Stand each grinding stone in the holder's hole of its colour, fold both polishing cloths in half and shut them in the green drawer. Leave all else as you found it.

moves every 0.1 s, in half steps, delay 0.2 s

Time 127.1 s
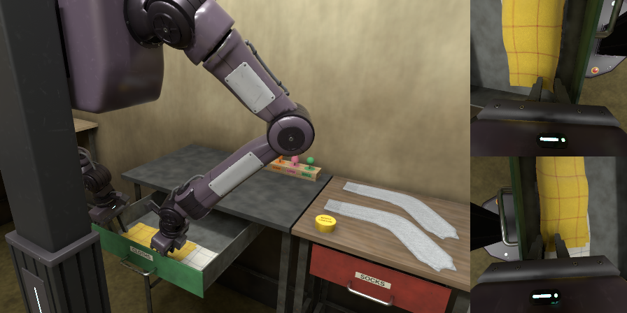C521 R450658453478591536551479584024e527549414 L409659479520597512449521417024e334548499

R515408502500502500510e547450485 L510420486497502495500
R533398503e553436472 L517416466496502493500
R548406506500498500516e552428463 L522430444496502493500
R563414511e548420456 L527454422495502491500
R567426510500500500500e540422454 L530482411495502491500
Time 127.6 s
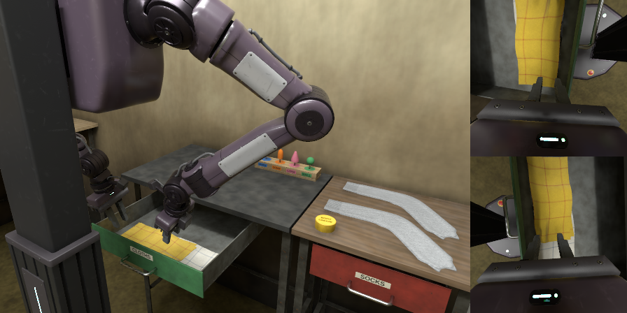C521 R456640454478591536551479583040e535540411 L412644474524597509449521417024e330543501

R544456506 L532506407496502493500
R514484501 L531522410496502493500
L530538416495502491500e543546464
L530552427495502491500
L533568451496502493500
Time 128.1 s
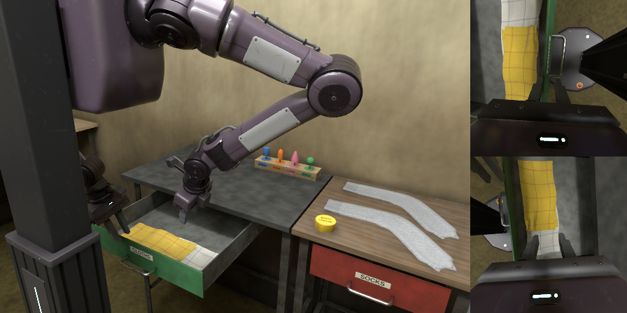C521 R467627456478591536551479583040e544525402 L420642453530595505448520417024e336552493

L530576469494502494500
L524566485
L516548495
R497500499 L510528501
L504512500
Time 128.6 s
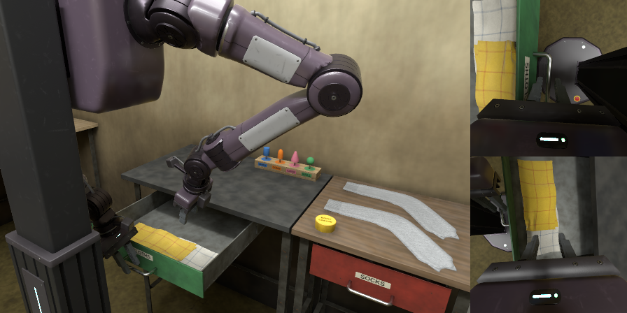C521 R467627456478591536551479583040e544525402 L429662441535594500448520417024e348562484

L500504500
hold
hold
L500500500500500500476
hold
hold
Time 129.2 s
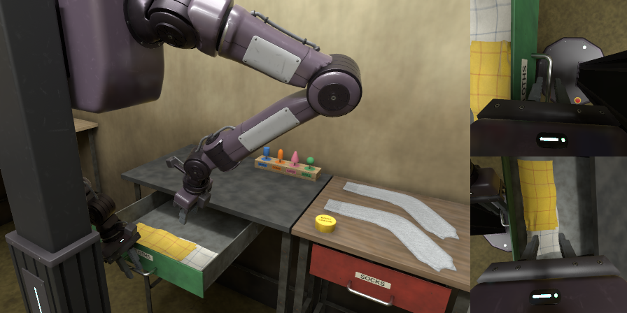C521 R467627456478591536551479583040e544525402 L430664441535594500448519417024e350563482

hold
hold
hold
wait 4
L496500500502502499500
hold
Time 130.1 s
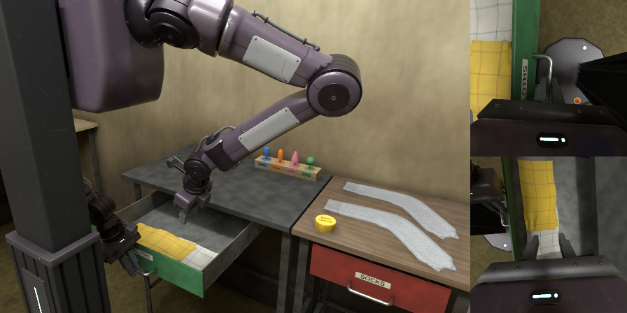C521 R467627456478591536551479583040e544525402 L431664441535594500449519416010e350563482

hold
L504500514505502497500
L514498531512502493500
L536498562524502485500
L553498590532502480500
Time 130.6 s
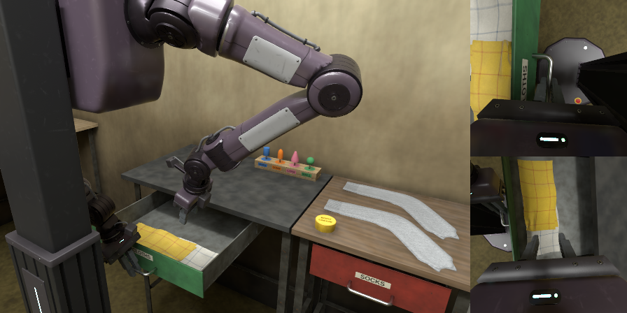C521 R467627456478591536551479583040e544525402 L431664441536593502450521416010e350563482

L559498600533502477500
L559498600535502476500e537510515
L558498598536502478500
L557496596536502478500
L557496596537502480500
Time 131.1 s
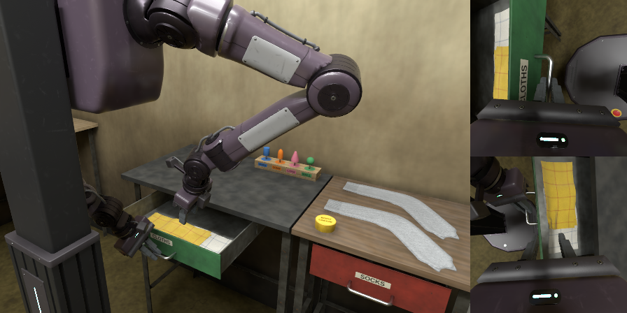C521 R467627456478591536551479583040e544525402 L443664462551582526456551426010e357565484

L557494596537502480500
L556494595534502479500
L557494592534502479500
L553494585530502484500e564508489
L545494573523502488500e557504493
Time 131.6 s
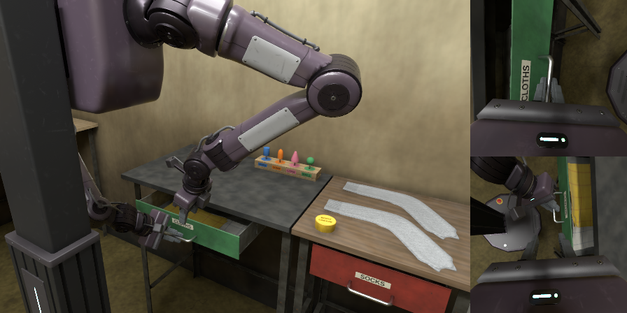C521 R467627456478591536551479583040e544525402 L457663485565559548468578446010e368568482

L537494560515500493500e541502498
L528496546508500497500
L521496534
L516496526
L513496520
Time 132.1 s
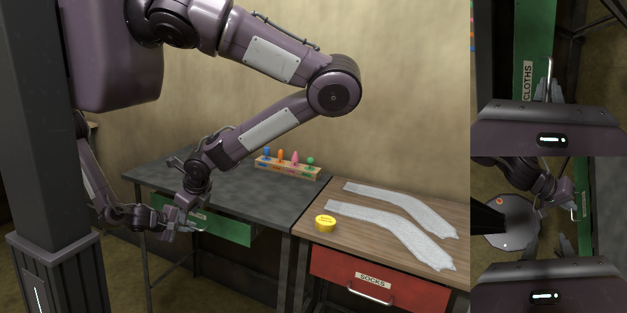C521 R467627456478591536551479583040e544525402 L466663499569548555474586457010e379569480

L512496519
L511496517
L509496515
L509496515
L509496515
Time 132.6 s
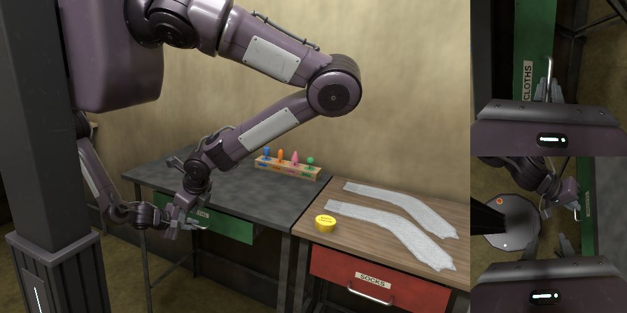C521 R467627456478591536551479583040e544525402 L467663501569548555474586457010e380569481

L511496517
hold
hold
L504496507502500499510
L500496500502500499524
L499496498
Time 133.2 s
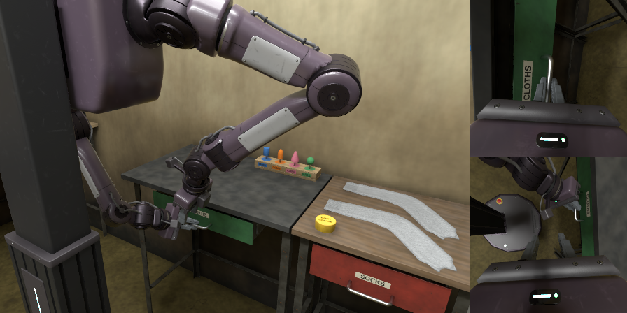C521 R467627456478591536551479583040e544525402 L467663501569548555474586457010e380569481

hold
hold
hold
hold
L493496497502500499507
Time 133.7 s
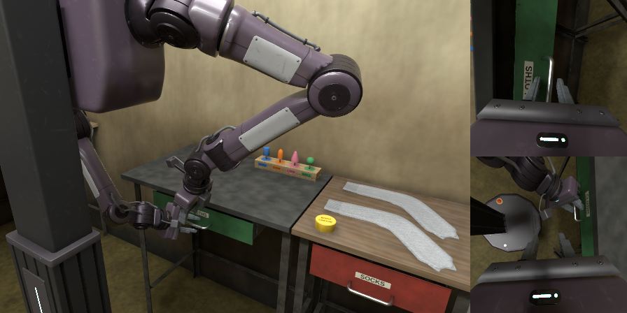C521 R467627456478591536551479583040e544525402 L468662501569547555474587457034e380569481

L475480482
L456464466500500500507
L447458460
L448458462
L458464470e463492516
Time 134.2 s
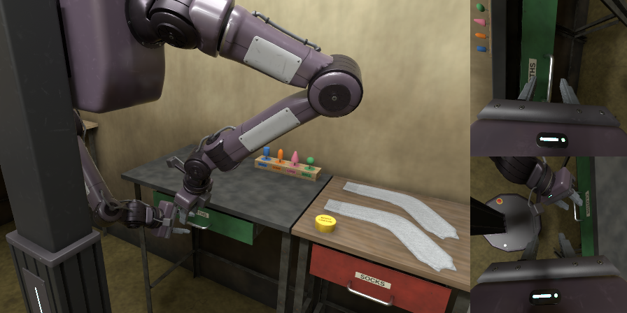C521 R467627456478591536551479583040e544525402 L461657496569547555474587458048e374569483

L469474477
L483484487
L490492492500500500503
hold
hold
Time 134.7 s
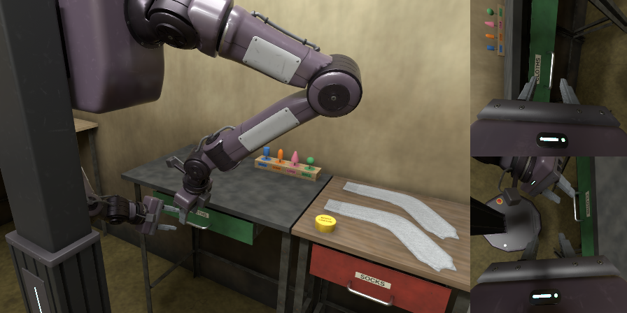C521 R467627456478591536551479583040e544525402 L453650490569547555474587458048e364567486

hold
hold
hold
hold
hold
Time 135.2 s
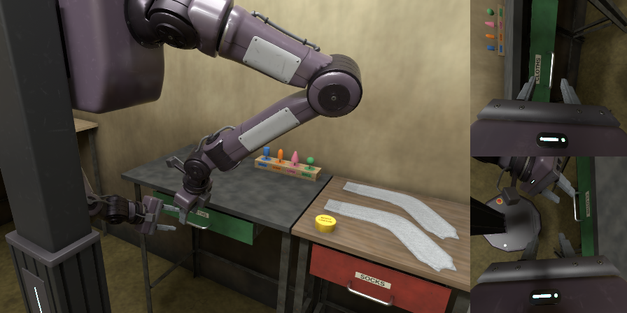C521 R467627456478591536551479583040e544525402 L453650490569547555474587458051e364567486

hold
hold
hold
hold
hold
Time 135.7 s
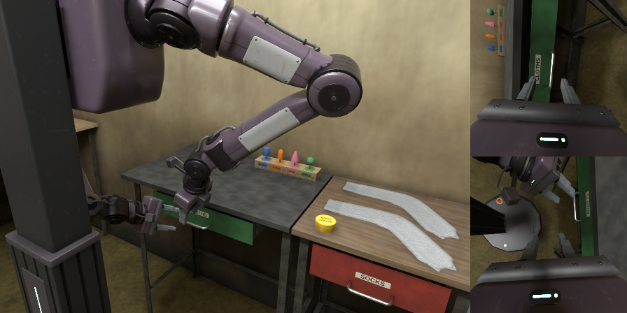C521 R467627456478591536551479583040e544525402 L453650490569547555474587458051e364567486

done
